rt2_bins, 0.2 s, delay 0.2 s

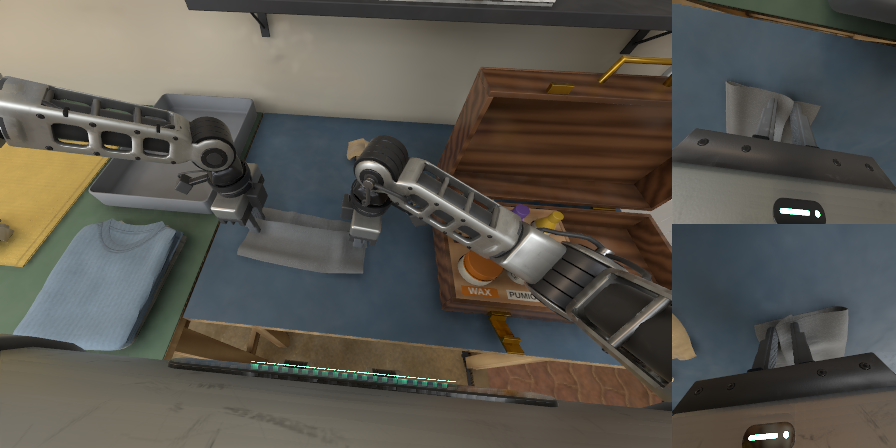R 376 -20 17, 1 7 -100, -100 9 0, 20. L 393 201 17, -1 -7 -100, 100 -9 0, 20. Base. Head 5 58. Camera 109 6 487, 53 5 -85, 9 -100 0

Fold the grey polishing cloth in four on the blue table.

0 128 128 128 128 128 128 221 129 128 128 128 128 128 220 128 128 128 128 128
